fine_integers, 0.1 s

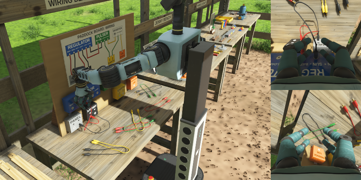R 343 -321 181, 3 2 -100, -54 84 0, 36, tips 19 -26 131, 19 26 131, -19 26 131, -19 -26 131. L 446 429 219, 1 1 -100, 0 100 1, 24, tips 19 21 131, 19 -20 131, -19 -20 131, -19 20 131. Base. Camera -493 1227 992, 50 -72 -49, -83 -56 -2
34262,-32052,18105,-8688,29857,161,3602,1858,-2615,13092,1857,2606,13087,-1857,2604,13088,-1857,-2598,13099,44635,42876,21852,60,31286,80,2418,1853,2071,13124,1857,-1967,13104,-1857,-2000,13078,-1857,1991,13081,0,0,0

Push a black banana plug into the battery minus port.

37758,-26446,14409,-13744,28035,152,3643,1858,-2635,13096,1857,2650,13104,-1857,2648,13105,-1857,-2632,13105,39143,42468,23490,829,31144,27,3404,1852,2550,13120,1857,-2584,13097,-1857,-2577,13079,-1857,2573,13082,-23,-2,0
